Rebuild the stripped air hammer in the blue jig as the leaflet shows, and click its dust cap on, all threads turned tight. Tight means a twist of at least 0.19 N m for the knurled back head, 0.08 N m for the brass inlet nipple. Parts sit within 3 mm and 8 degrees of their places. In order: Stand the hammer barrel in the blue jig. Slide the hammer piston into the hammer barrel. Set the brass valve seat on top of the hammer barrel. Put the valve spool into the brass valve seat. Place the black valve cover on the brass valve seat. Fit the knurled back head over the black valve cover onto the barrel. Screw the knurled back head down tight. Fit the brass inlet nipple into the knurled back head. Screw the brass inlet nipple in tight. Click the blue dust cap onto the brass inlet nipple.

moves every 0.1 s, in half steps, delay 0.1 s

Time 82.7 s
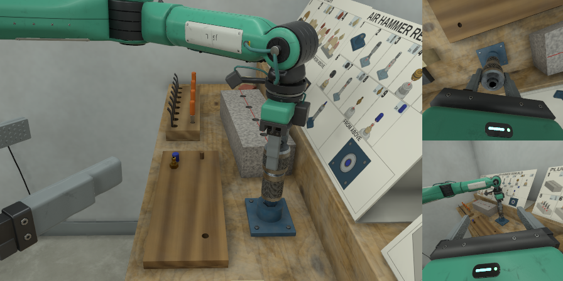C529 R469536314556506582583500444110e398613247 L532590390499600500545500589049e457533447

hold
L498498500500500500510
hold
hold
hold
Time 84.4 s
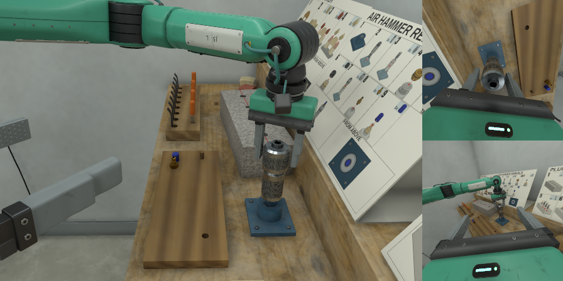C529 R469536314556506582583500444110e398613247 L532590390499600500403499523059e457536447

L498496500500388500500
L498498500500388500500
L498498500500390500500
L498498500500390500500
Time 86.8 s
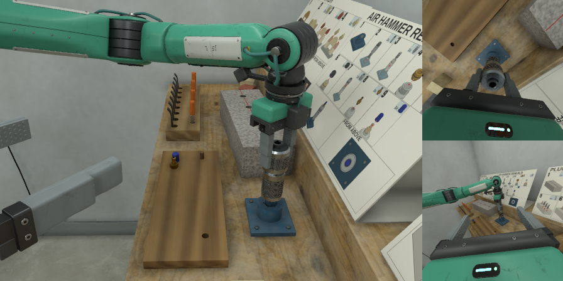C529 R469536314556506582583500444110e398613247 L532590390500600500580500560049e457545445

L498498500500570500500
L498498500500594500500
L498498500500608500500
L498498500498612500500
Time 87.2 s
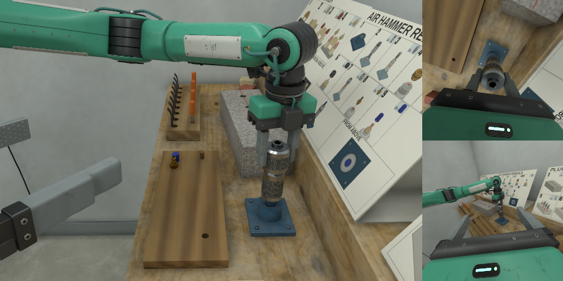C529 R469536314556506582583500444110e398613247 L532590390500600500600500507049e457543445

L498498500498612500500
L498498500500612500500
L498498500500612500500
L498498500498612500500
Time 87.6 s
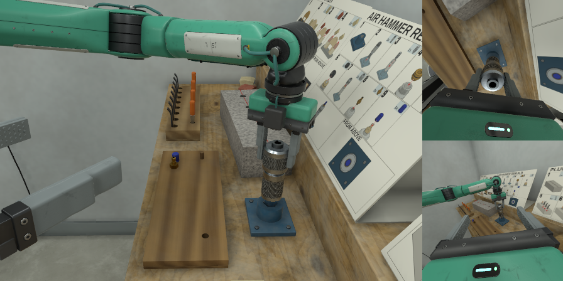C529 R469536314556506582583500444110e398613247 L532590390500600500573500432049e457540446

L498498500498612500500
L498498500500612500500
L498498500500614500500
L498498500498614500500
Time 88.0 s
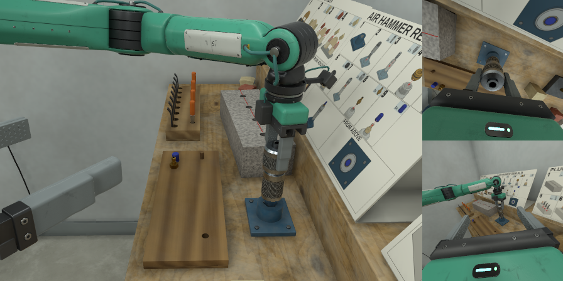C529 R469536314556506582583500444110e398613247 L532591390500600500499500400049e457538446

L498496500498612500500
L498496500500612500500
L498496498500612500500
L498496498498612500500
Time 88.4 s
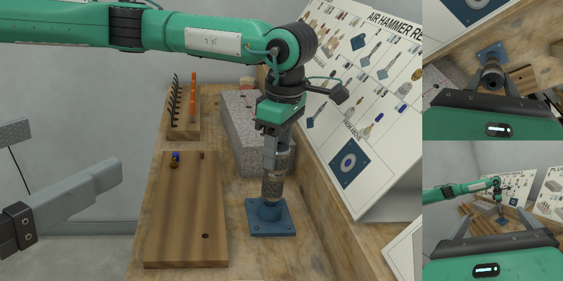C529 R470536314556506582583501444110e398613247 L532591390500600500426500433049e457537446

L498496500498612500500
L498496500500612500500
L498496498500612500500
L498496498500614500500
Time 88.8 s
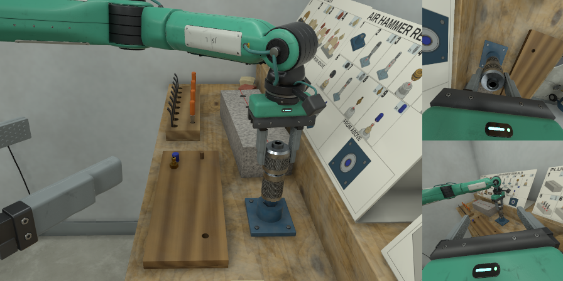C529 R469536314556506582583500444110e398613247 L532591390500600500400500509049e457535447

L498496500500614500500
L498496500500612500500
L498496500500612500500
L498496500500612500500
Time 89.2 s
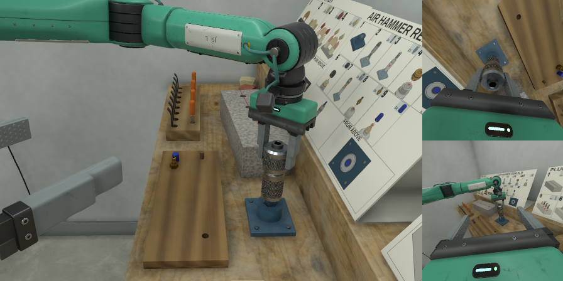C529 R469536314556506582583500444110e398613247 L532591390500600500432500573049e457535447

L498496500500612500500
L498496500500612500500
L498496500500602500500
L498496500500582500500
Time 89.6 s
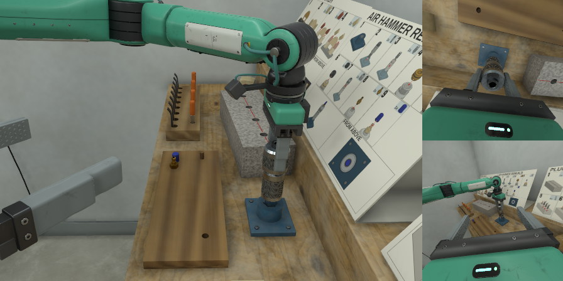C529 R469536314556506582583500444110e398613247 L532591390500600500517500599049e457533447

L498496500500554500500
L498496500500524500500
hold
hold
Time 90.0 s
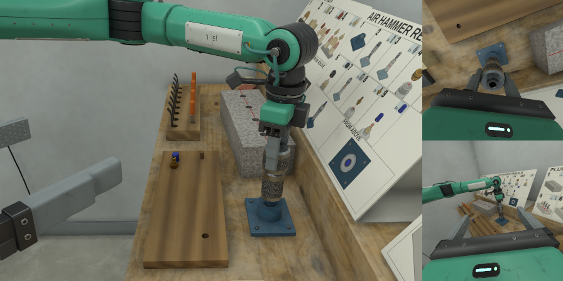C529 R469536314556506582583500444110e398613247 L532591390499600500548500588049e458533447

L498496500500500500510
hold
hold
hold
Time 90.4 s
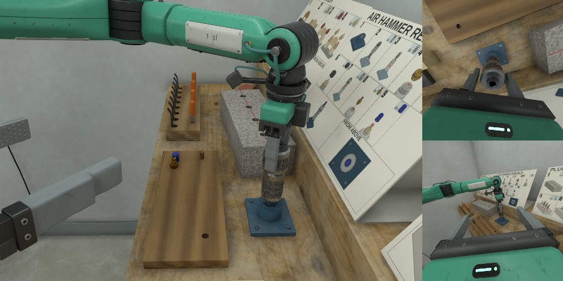C529 R469536314556506582583500444110e398613247 L532590390499600500548500588059e458533447

L496500500500496500500
L496498500500472500500
L498498500500444500500
L498498500500416500500
L496498500500398500500
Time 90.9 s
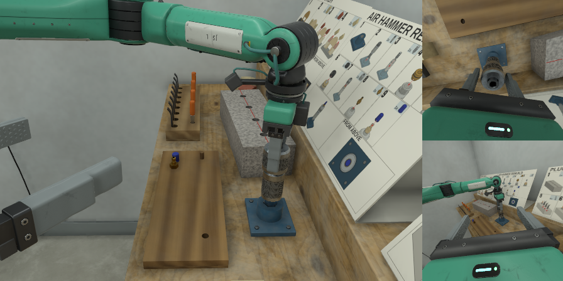C529 R469536314556506582583500444110e398613247 L532591390499600500521500598059e458533447

L496498500500390500500
L498498500500388500500
L498498500502388500500
L498498500502388500500
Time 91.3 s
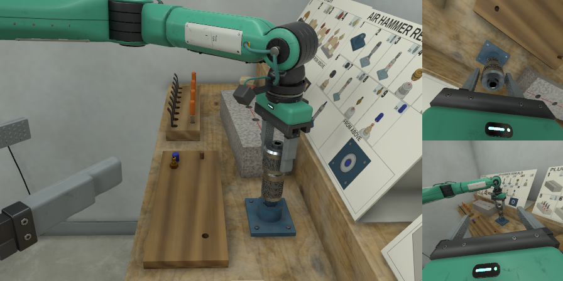C529 R469536314556506582583500444110e398613247 L532591390499600500453500588059e457534447

L498498500500388500500
L498500500500388498500
L496500502500388500500
L496498500500388500500
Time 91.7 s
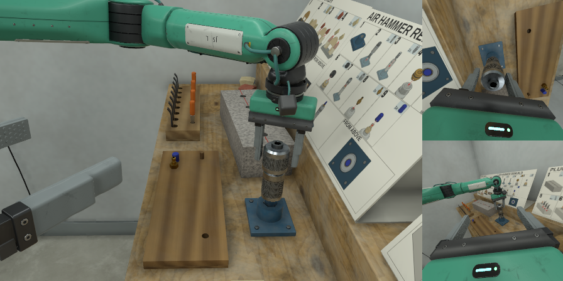C529 R469536314556506582583500444110e398613247 L532591390500600500401500515059e457535446

L498498500500388500500
L498498500500388500500e500516494
L498498500500388500500
L498498500502388500500
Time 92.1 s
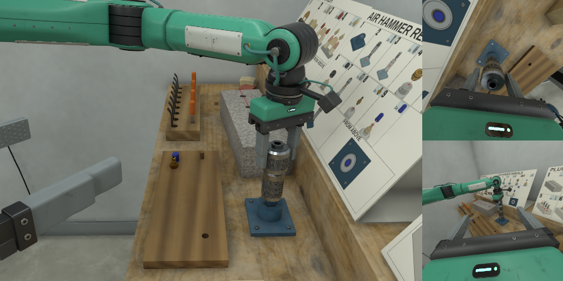C529 R469536314556506582583500444110e398613247 L532591390499600499422499438059e457538446

L498498500502388500500
L496498500500388500500
L496498500500388500500
L498498500502388500500
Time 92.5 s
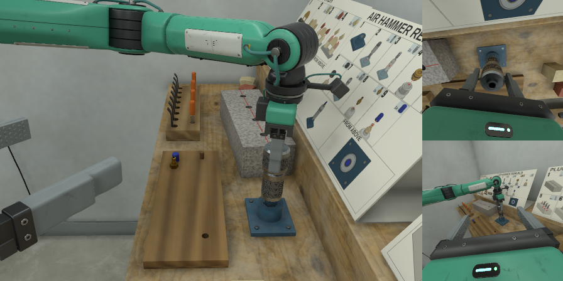C529 R469536314556506582583501444110e398613247 L532591390499600500493500400059e457539446

L498498500502388500500
L498498500500388500500
L496498500500388500500
L496498500500388500500
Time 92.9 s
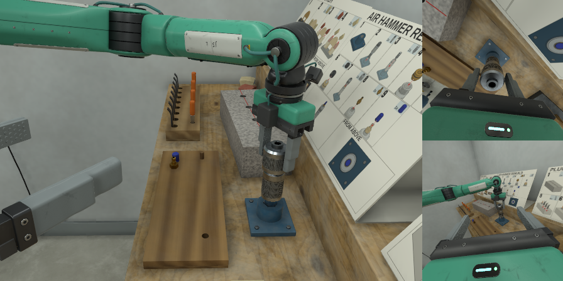C529 R469536314556506582583501444110e398613247 L532591390499600500568500427059e457541446

L498498500502388500500
L498498500502388500500
L498500498500388500500
L498498500500390500500
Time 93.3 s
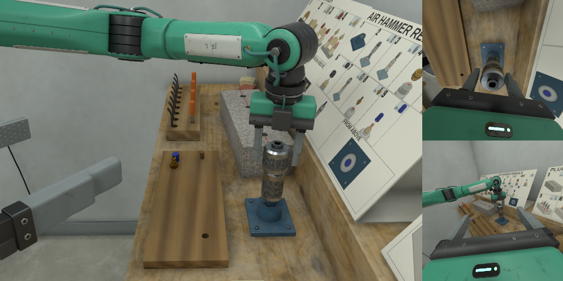C529 R469536314556506582583500444110e398613247 L532591390500600500600500501059e457543445

L496498500500408500500
L496498500500432500460
L498498500500462500460
L498498500500486500460
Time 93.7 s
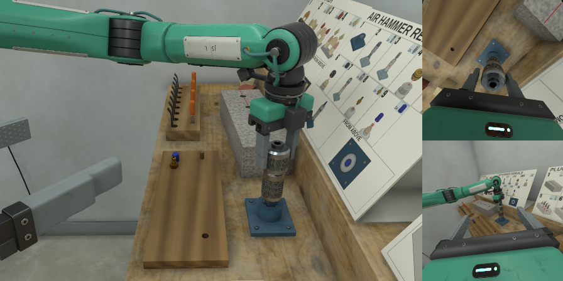C529 R469536314556506582583500444110e398613247 L532591390500600500582500558049e457545445

L498498500500498500490
L498498500500506500490
L498498500500528500490
L498498500500556500500
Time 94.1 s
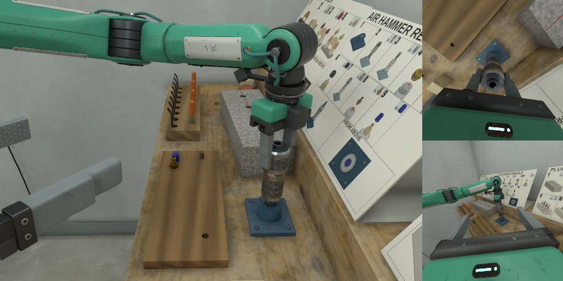C529 R469536314556506582583500444110e398613247 L532591390500600500582500557049e457544445

L498498500500584500500
L498498500500602500500
L498498500500610500500
L498498500500612500500
